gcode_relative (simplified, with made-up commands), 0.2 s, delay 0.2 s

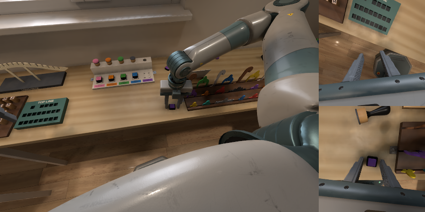R 404 -204 16, 0 0 -100, -34 -94 0, 50. L 445 397 186, 0 0 -100, 32 -95 0, 50. Base. Camera 118 -23 548, 49 -19 -85, -35 -94 0

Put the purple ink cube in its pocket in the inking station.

T1 G91 G1 X0.8 Y-0.3 Z1.9 A0.0 B0.0 C0.0 S27.6
